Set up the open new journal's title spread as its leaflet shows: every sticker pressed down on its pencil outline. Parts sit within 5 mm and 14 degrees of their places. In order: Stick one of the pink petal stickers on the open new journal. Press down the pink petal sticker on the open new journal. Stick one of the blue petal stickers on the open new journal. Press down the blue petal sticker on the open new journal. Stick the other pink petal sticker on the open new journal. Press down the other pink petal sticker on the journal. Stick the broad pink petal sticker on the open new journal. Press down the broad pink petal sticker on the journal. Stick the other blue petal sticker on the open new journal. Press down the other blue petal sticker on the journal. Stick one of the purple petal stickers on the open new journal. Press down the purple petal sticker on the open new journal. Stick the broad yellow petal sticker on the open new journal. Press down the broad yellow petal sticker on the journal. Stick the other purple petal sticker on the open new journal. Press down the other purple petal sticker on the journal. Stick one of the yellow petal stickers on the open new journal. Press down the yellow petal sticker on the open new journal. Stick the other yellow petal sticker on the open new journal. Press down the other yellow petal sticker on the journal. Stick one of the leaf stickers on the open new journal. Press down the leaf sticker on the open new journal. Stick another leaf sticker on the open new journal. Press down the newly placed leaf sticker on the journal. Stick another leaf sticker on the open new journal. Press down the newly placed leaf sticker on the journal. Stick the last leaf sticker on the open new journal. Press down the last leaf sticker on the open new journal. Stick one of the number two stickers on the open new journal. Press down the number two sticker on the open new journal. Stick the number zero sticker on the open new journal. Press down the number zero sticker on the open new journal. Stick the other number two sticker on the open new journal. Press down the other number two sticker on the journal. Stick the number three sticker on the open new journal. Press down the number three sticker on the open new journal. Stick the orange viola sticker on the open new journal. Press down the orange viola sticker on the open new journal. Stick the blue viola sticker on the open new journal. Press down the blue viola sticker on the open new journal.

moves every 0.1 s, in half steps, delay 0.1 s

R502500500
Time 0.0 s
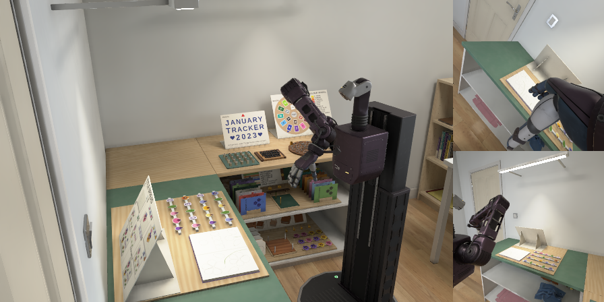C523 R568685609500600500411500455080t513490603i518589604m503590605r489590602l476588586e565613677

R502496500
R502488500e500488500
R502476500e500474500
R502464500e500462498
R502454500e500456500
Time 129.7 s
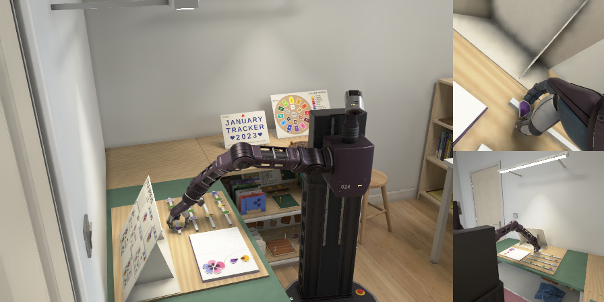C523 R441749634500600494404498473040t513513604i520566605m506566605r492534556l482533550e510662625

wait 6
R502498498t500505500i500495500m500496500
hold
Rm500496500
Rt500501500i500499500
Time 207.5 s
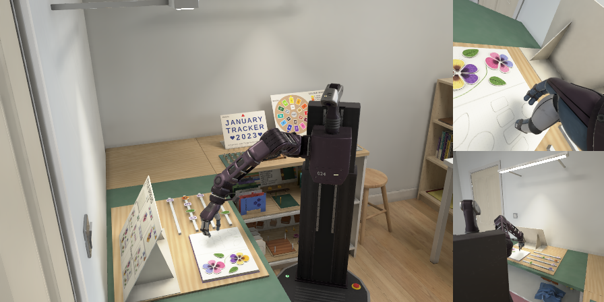C523 R477737610509600500422507437037t513514605i520564606m505564606r492533555l482532550e540649625

R458504597499562504500e477502509
R458504597499562504500e472504512
R458504597499560504500e468506515
R456504598499560506500e465508518
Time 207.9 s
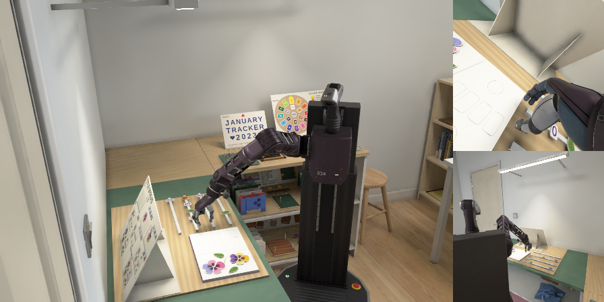C523 R468738630506600495403504476037t513514605i520564606m505564606r492533555l482532550e536649627

R457506595501560506500e460506521
R457506595501560504500e455504528
R457510593501560504500e450504533
R460512589501556506500e447504540
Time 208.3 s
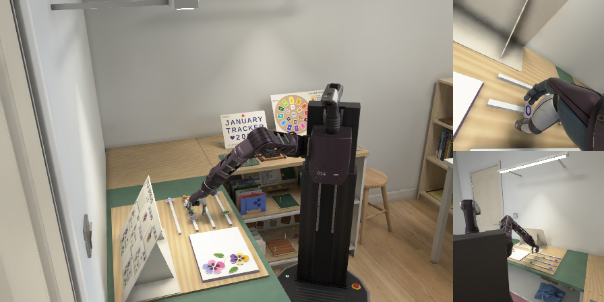C523 R459740649500600494402502518037t513514605i520564606m505564606r492533555l482532550e528650631

R466516577503548503500e451508537
R474520561503538503500e458514532
R482518541503526503500e470516521
R493514524500516502500e482514512
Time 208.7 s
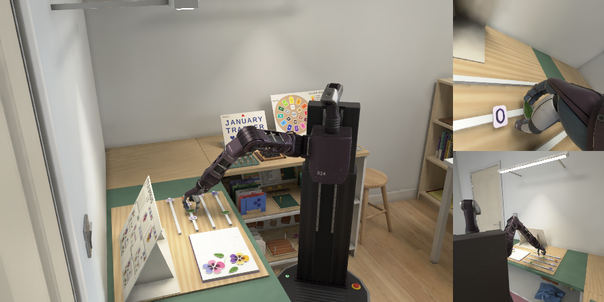C523 R452743664496600496413499548037t513514605i520564606m505564606r492533555l482532550e518651639

R497508513500508500500e489510506
R499504506500504500500e495506503
Re497504503
hold
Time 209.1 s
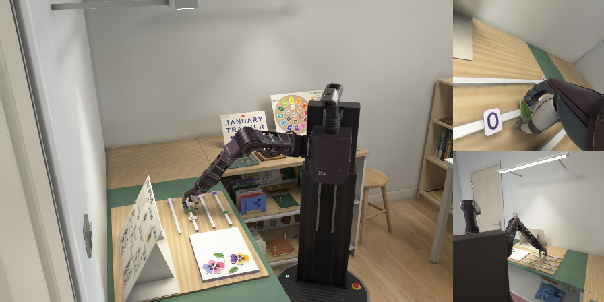C523 R451745667496600496415499553037t513514605i520564606m505564606r492533555l482532550e516653641

hold
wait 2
R497504507
R492508512
R494514511
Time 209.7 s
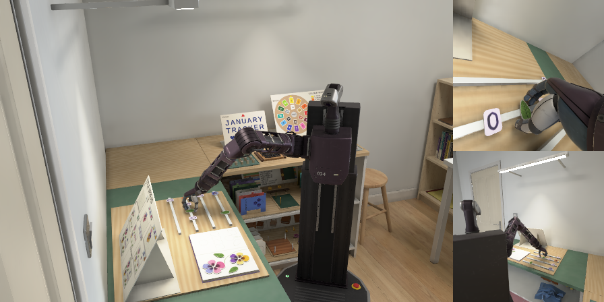C523 R450746667496600496415499553037t513514605i520564606m505564606r492533555l482532550e515653641

R497516507
R500512502
hold
hold
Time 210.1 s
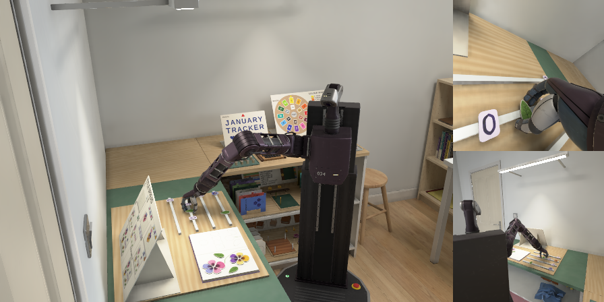C523 R449749668496600496415499553037t513514605i520564606m505564606r492533555l482532550e514657641

hold
R499498504500472502500e506528480
R497498507500444502500
R495498507500428502500
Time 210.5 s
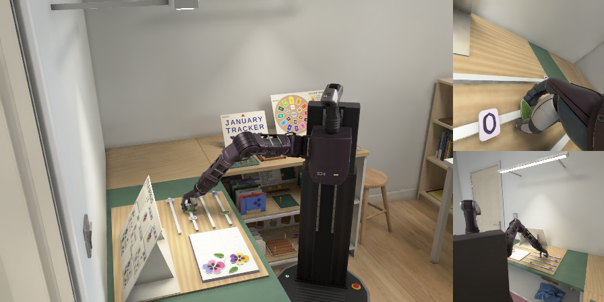C523 R449749669496600496412499548037t513514605i520564606m505564606r492533555l482532550e514658639

R497498507500426500500e487552499
R498498509500426500500t498502500
R498498511500426500500t496504499e466526532
R500498508500426500500t498502500e463522539
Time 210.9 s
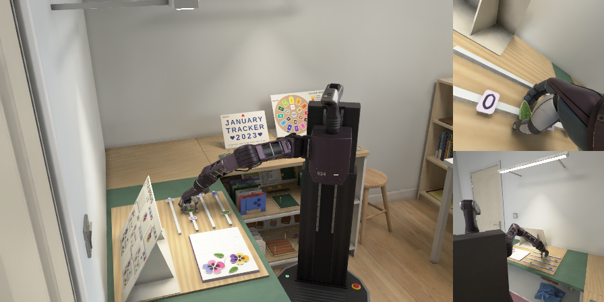C523 R448749669498600495400498499039t514512605i520564606m505564606r492533555l482532550e513669637

R501498506498426502500t500501500e459520548
R503498505498426500500e460506554
R505498503500426500500e456486569
R507498503500430500500e459468576
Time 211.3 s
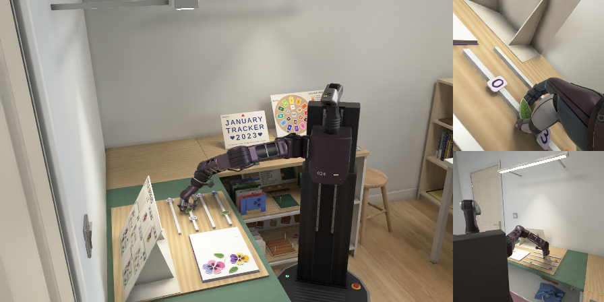C523 R448749671501600495414498449036t512515605i520564606m505564606r492533555l482532550e506673646

R506498501498436500500e465470575
R506498501498456500500e477478556
R504498501500478500500e489484533
hold
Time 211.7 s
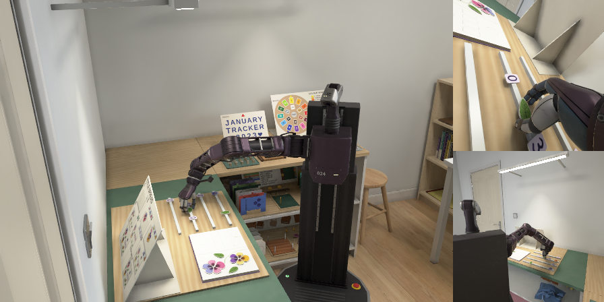C523 R449749671503600495441498419036t513515605i520564606m505564606r492533555l482532550e500667659

Re495492515
hold
Re495492515
hold
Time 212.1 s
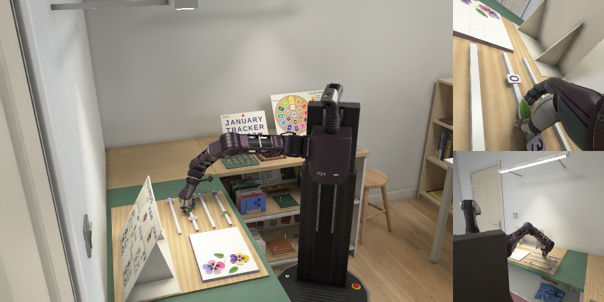C523 R449748671503600495445498416036t513515605i520564606m505564606r492533555l482532550e499665662

hold
hold
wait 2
R502498498
hold
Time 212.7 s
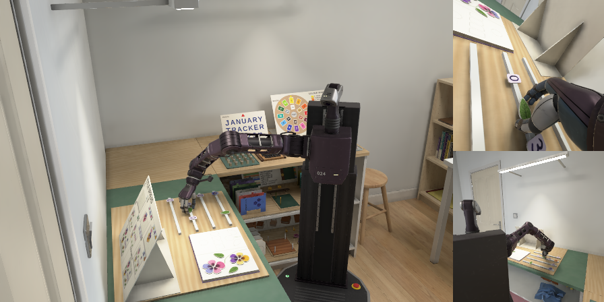C523 R449748671503600495445498416036t513515605i520564606m505564606r492533555l482532550e499664663

hold
R502500500
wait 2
R502498502500524500500t500501500i500499500m500499500
R502498502500548500500
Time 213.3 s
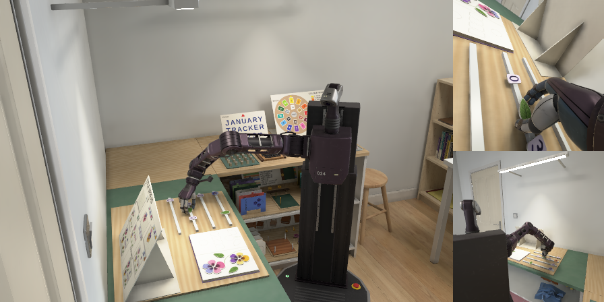C523 R449749671503600496445498416036t513515605i520564606m505564606r492533555l482532550e499664663

R504498501500560500500
R504498501500560500500e517482474
R502500502500560500500
R502500502500560500500
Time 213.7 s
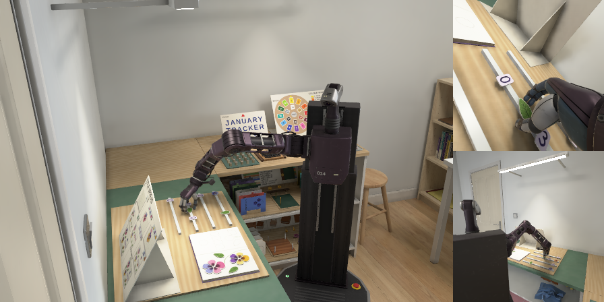C523 R449749671502600495421498438035t513515605i520563606m505563606r492533555l482532550e502660657

R502498502500562500500e520486471
R502498502500558500500
R502498502500536500500
R502500502502514500500
